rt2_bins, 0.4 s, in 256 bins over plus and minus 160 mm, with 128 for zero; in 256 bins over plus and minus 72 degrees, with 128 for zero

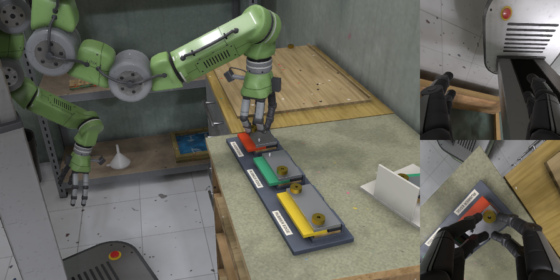R 439 -370 926, 0 0 -100, 87 49 0, 24, tips 19 -20 147, 18 20 146, -18 9 143, -18 -10 143. L 59 189 552, -42 0 -91, 0 -100 0, 126, tips 18 74 147, 18 -74 147, -18 -74 147, -18 74 147. Base. Camera -165 -1153 1465, 44 74 -50, 85 -53 -5

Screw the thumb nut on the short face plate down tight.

0 134 137 128 128 128 209 204 128 129 128 128 127 129 128 135 130 128 123 130 128 128 128 128 128 128 0 128 128 128 128 128 128 128 128 128 128 128 128 128 128 128
